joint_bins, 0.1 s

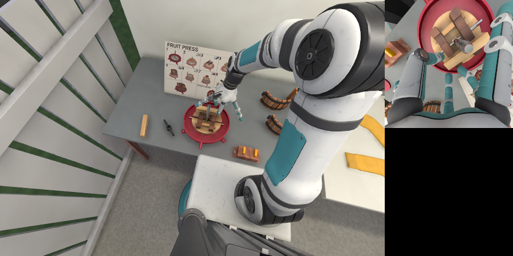R joints -18 20 120 13 48 11, 442 173 175, -17 13 -98, 98 -3 -18, 40, tips 0 -28 147, 109 -35 133, 17 22 146, -17 23 146, -112 -37 129. Torso joints 679. Base. Camera 2 202 843, 41 10 -91, 24 -97 0

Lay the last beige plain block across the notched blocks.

128 119 139 128 126 127 66 128 128 128 126 128 130 128 128 128 128 128 128 128 128 128 128 128 128 128
